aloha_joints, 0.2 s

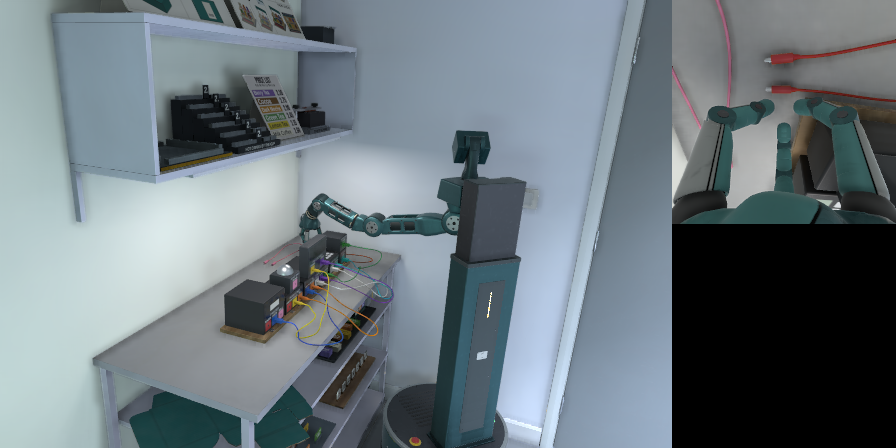R joints -46 72 40 -16 -73 -161, 566 448 893, 4 -3 -100, -90 -43 -3, 28, tips 0 -22 152, 19 11 152, -19 11 153. Torso joints 497. Base. Camera -1463 1131 1671, 89 -35 -30, -36 -93 4
[-0.801, 1.254, 0.691, -0.282, -1.275, -2.811, 0.19, 0.000, -0.022, 0.152, 0.019, 0.011, 0.152, -0.019, 0.011, 0.153, 0.497, 0.000, 0.000, 0.000]

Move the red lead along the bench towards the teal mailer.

[-0.800, 1.263, 0.698, -0.281, -1.290, -2.816, 0.18, 0.000, -0.022, 0.152, 0.018, 0.011, 0.152, -0.019, 0.011, 0.153, 0.480, 0.000, 0.000, 0.000]
